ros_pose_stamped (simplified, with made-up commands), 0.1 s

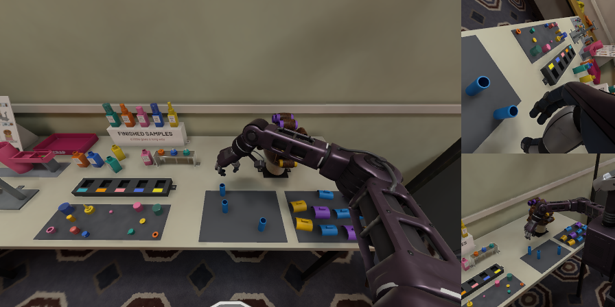R 536 0 889, 24 -10 -97, -9 99 -12, 26, tips 13 20 104, 20 59 105, 5 59 105, -8 34 55, -18 33 50. Base. Head 0 42. Camera 135 -2 1336, 74 -1 -67, -1 -100 0
pose: {position: {x: 0.5356, y: 0.0002, z: 0.8886}, orientation: {x: -0.051, y: 0.990, z: -0.054, w: 0.116}}
gripper: {position: 0.0258}
thumb: {thumb_x: 0.0127, thumb_y: 0.0202, thumb_z: 0.1043}
index: {index_x: 0.0205, index_y: 0.0586, index_z: 0.1054}
middle: {middle_x: 0.0050, middle_y: 0.0586, middle_z: 0.1052}
ring: {ring_x: -0.0080, ring_y: 0.0338, ring_z: 0.0550}
little: {little_x: -0.0176, little_y: 0.0328, little_z: 0.0499}
base: {forward: 0.0000, left: 0.0000, turn_left: 0.000}
head: {pan: -0.008, tilt: 0.733}

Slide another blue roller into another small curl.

pose: {position: {x: 0.5286, y: 0.0161, z: 0.8757}, orientation: {x: -0.021, y: 0.998, z: -0.023, w: 0.047}}
gripper: {position: 0.0253}
thumb: {thumb_x: 0.0126, thumb_y: 0.0203, thumb_z: 0.1043}
middle: {middle_x: 0.0049, middle_y: 0.0594, middle_z: 0.1050}
little: {little_x: -0.0174, little_y: 0.0328, little_z: 0.0500}
base: {forward: 0.0000, left: 0.0001, turn_left: 0.000}
